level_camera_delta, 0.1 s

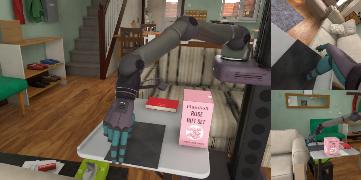R -26 363 531, -3 100 6, -22 5 -97, 96, tips 15 -12 123, 24 106 124, 6 107 125, -10 40 66, -22 39 59. Camera 698, 1 34 94, 100 -2 0

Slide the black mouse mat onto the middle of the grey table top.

R501505506500500500500i500500500m500501500l500500500
